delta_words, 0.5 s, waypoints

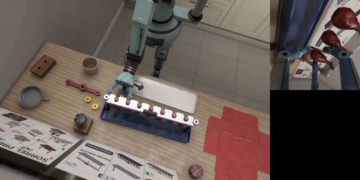R -11 836 354, -32 28 -90, -11 -96 -26, 50, tips 0 -33 147, 29 17 147, -28 16 146. Base. Camera 910, 8 89 45, 100 -9 0

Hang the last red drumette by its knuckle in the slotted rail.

R right 19 up 32 away 53 tipaway 7 tipright 3t500500500i500499500m499501500 B500500500
